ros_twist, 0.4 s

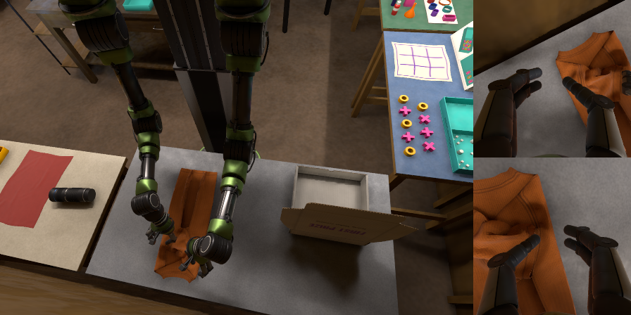R 593 -89 857, 33 -29 -90, -15 -96 25, 37, tips 0 -27 146, 12 26 147, -12 26 147. L 674 102 927, 35 -15 -92, -53 -85 -6, 32, tips 0 25 146, 12 -24 147, -12 -24 147. Base. Camera 742 346 1943, -45 -15 -88, -15 98 -9

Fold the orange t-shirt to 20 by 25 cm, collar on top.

right_twist: {linear: {x: 0.055, y: -0.009, z: 0.046}, angular: {x: 0.19, y: 0.02, z: 0.49}}
right_gripper: {position: 0.034}
right_thumb: {thumb_x: 0.000, thumb_y: 0.003, thumb_z: 0.000}
right_index: {index_x: 0.000, index_y: 0.000, index_z: 0.000}
right_middle: {middle_x: 0.000, middle_y: -0.003, middle_z: 0.000}
left_twist: {linear: {x: 0.000, y: 0.000, z: 0.000}, angular: {x: 0.00, y: 0.00, z: 0.00}}
left_gripper: {position: 0.032}
left_thumb: {thumb_x: 0.000, thumb_y: 0.000, thumb_z: 0.000}
left_index: {index_x: 0.000, index_y: 0.000, index_z: 0.000}
left_middle: {middle_x: 0.000, middle_y: 0.000, middle_z: 0.000}
cmd_vel: {linear: {x: 0.000, y: 0.000}, angular: {z: 0.000}}
